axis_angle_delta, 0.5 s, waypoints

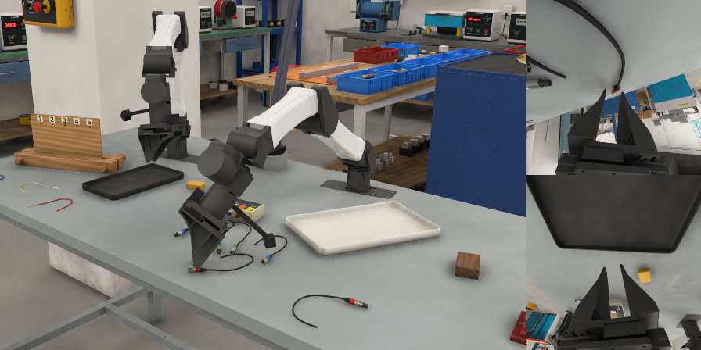R 337 -179 86, 13 15 -98, -99 0 -13, 24. L 673 202 19, 50 -41 -76, 82 50 28, 24. Camera 1588 839 564, -83 -45 -31, -48 88 1

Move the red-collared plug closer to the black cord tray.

right position: 0.0 0.0 0.0
left position: 0.3 -0.1 0.2; gripper: 2.0
